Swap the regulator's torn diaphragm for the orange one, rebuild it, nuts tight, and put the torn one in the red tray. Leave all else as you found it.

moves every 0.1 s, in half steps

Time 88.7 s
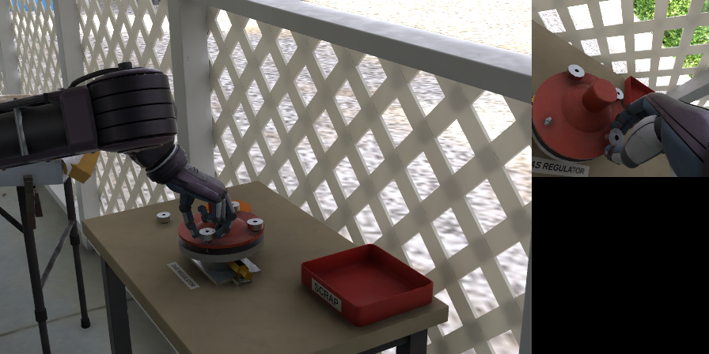C522 R473634529501600500599499513021t513522605i520555606m505556605r491534555l482533550e460566463

Rt500502499i499497499m500499499
Rt501507498i499496498m500497498r500500499l500500499
Rt501511497i499495498m500495498r500500497l500500498
Rt501512497i499494498m500495498
Rm500494498l501500498
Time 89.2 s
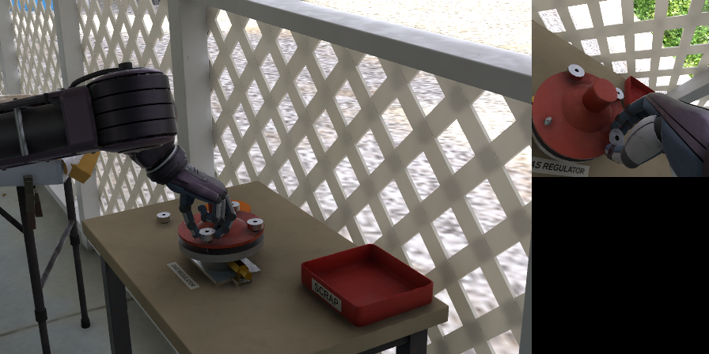C522 R473634529501600500599499513018t513523604i520553605m505555605r491534553l482533548e460566463

Ri499493498r500500498l501500498
Rr500500498
Rr500500498l500500498
hold
Rt501512497r500500498l500500498
hold
R498498500500492500500
R498498500500478500500r500501498l500501499
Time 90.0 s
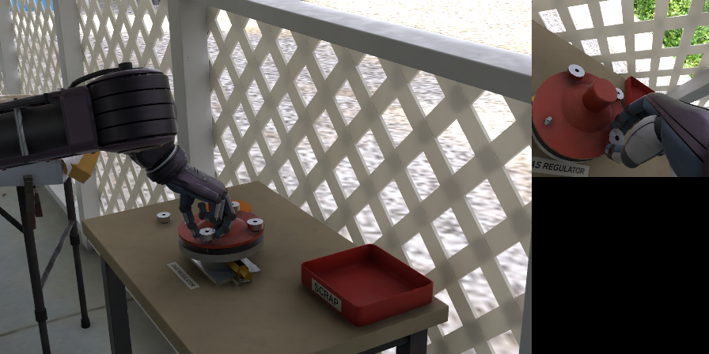C522 R473634529501600500599499514018t513523604i521553605m506555605r492534549l482533545e460566462

R498498500500466500500
R498500500500462500500
R498498500500468500500e495524460
R498494500r500501499l500501499
R498492500
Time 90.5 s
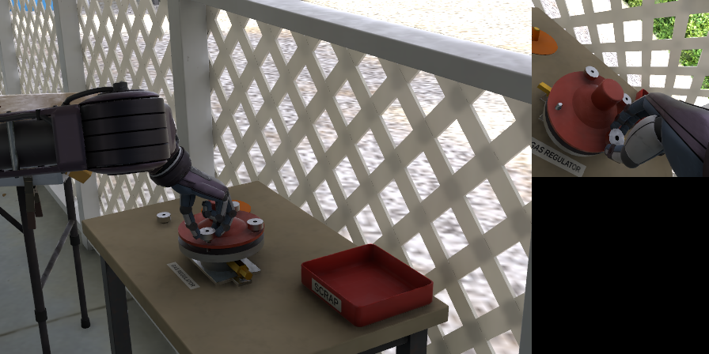C522 R473634528500600500593500538018t513523604i521553605m506555605r492535548l482534544e458570455

R498490500
R498490500
R498486500
R498488500
hold
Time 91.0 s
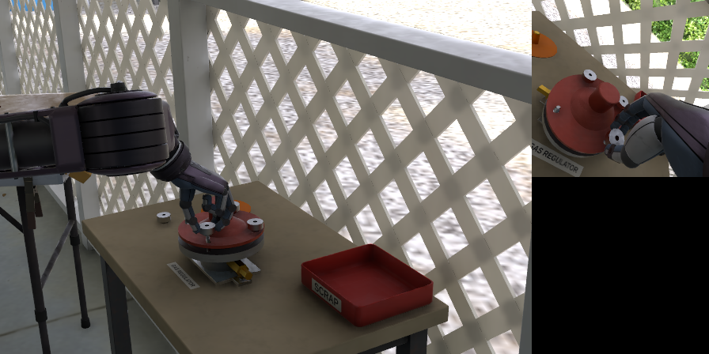C522 R473631528500600500593500538018t513523604i521553605m506555605r492536547l481535543e458569454

hold
hold
R492488491500496500500
R486482478500492500500
R474494456500486500500
R464516436500480500500
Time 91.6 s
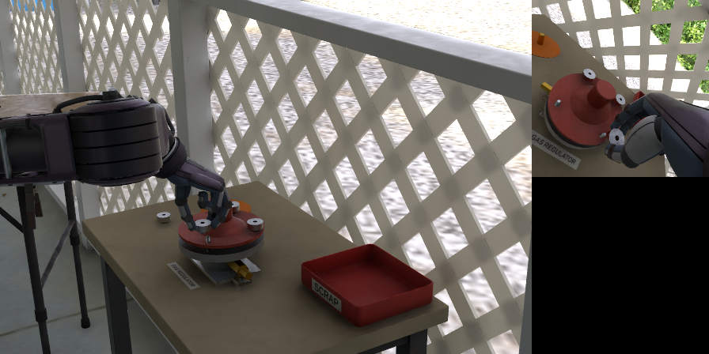C522 R471629524500600500591500542018t513523604i521553605m506555605r492536547l481535543e456571448

R460546426500476500500
R463566430500474500500
R472578448500476500500
R482576469498478500500
R492562489
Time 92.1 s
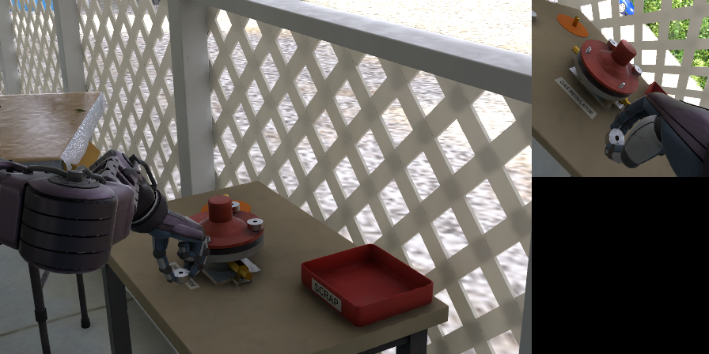C522 R464644510500600500581500559018t513523604i521553605m506555605r492536547l481535543e447586430

R498546498500494500500
R498534502
R498524500500500500500
R498514500
hold
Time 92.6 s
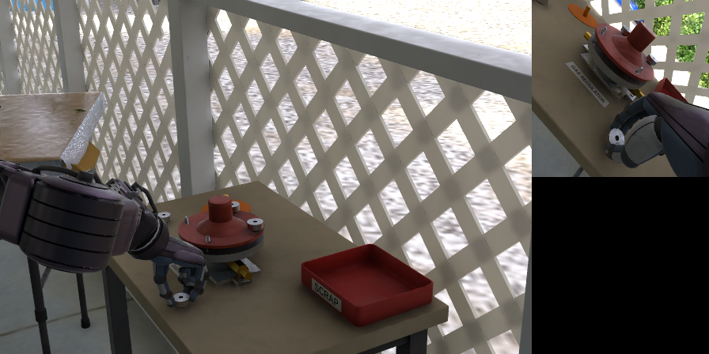C522 R463652510500600500579500561018t513523604i521553605m506555605r492536547l481535543e448586431

hold
hold
Rt500506498i499497499m500497499
Rt500501500i500499500m500499500
Rt500498500i500502500m500502500
Rt500496500i500504500m500505500
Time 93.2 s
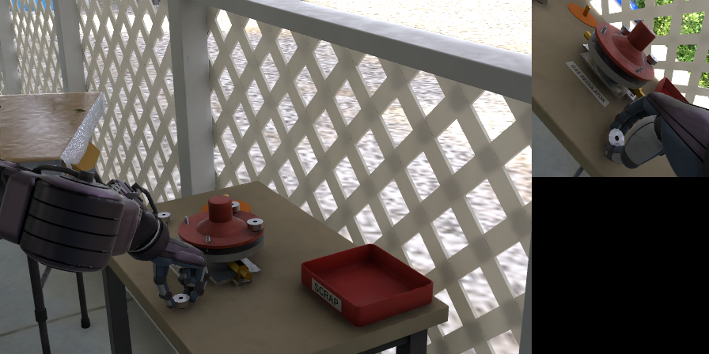C522 R463652510500600500579500561020t513522604i521554606m506556605r492536547l481535543e448586431

Rt500493500i500510500m500508500r500500501l500500501
Rr500497503l500500503
Rt500496500r500499505l500499503
Rt500499500i499502500m500501500r500499503l501498505
Rr500500502
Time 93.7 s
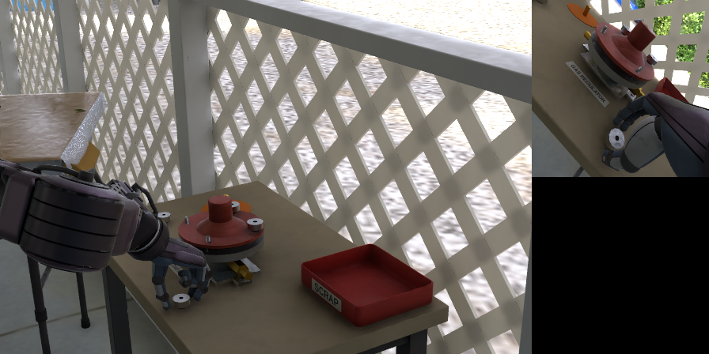C522 R463652510500600500579500561035t513515604i521564606m506563605r492534551l481534546e448586431

Rr500500502
hold
Rr500500502l500500501
Rr500500502l500500501
hold
Rr500500502
R498496502t500501500i500498500
R498482502i500499500m500499500
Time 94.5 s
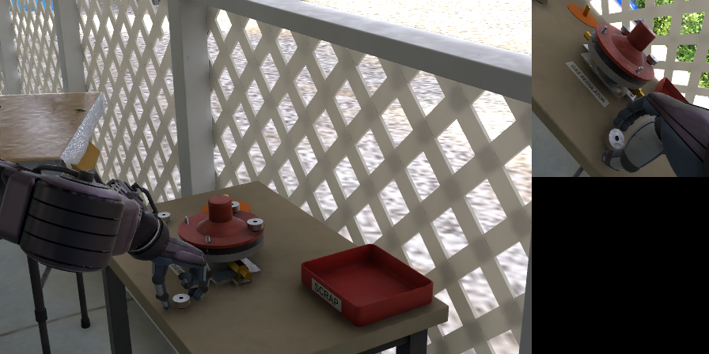C522 R463652510500600500579500561035t513516604i520563606m506563605r492534555l482533550e448586431

R501462504
R506436509500496500500
R513418518500492500500
R529410533500488500500
R543414547500488500500
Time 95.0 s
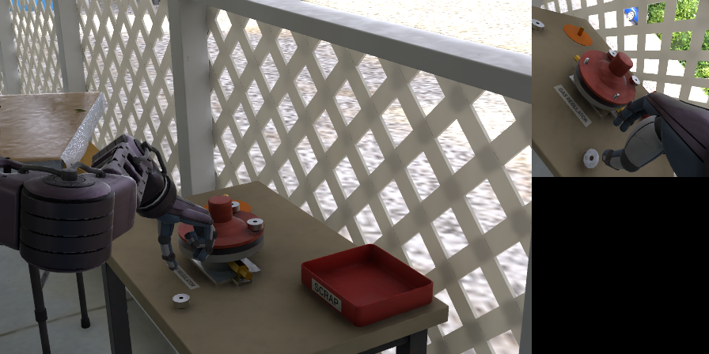C522 R467635514500600500576500565033t513516604i520562606m506562605r492534556l482533550e447585430

R556426561500486500500e535468546
R564440570500488498500e539470558
R571456574500486498500e537466570
R573470576500488500500e536468575
R571488574500488500500e532474575
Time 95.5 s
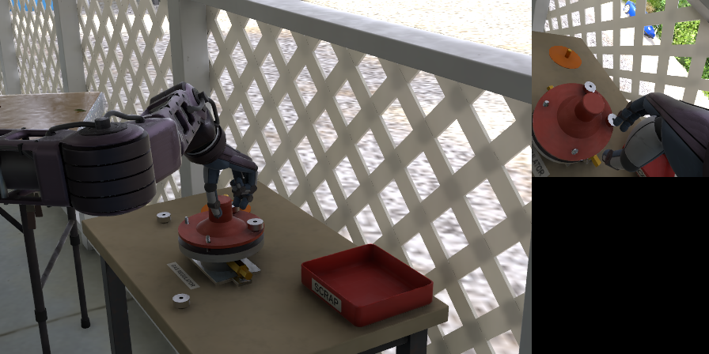C522 R484624530500600499568501573033t513516604i520562606m506562605r492534556l482533550e455576445

R561510568500490500500e527488570
R543534547502492498500e517498548
R525550524502494498500
R507552505
R500544500
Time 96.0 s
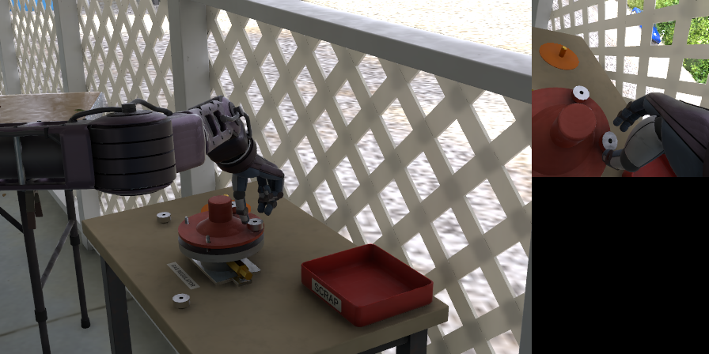C522 R491632538500600500564500577033t513516604i520562606m506562605r492534556l482533550e460576456

R498526500
hold
hold
hold
R504500491t500503500i500497500m500499500
R509500484t500508499i500495499m500496499r500500498l500500499
